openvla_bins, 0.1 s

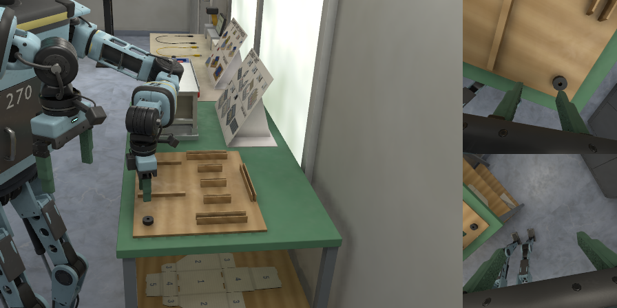R -303 31 890, -5 89 45, -31 41 -86, 110. L -233 101 1293, -6 89 46, 33 45 -83, 52. Base. Camera 772, 5 -89 -45

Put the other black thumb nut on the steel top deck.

128 128 128 128 128 128 255 128 135 121 127 125 127 120 128 128 128
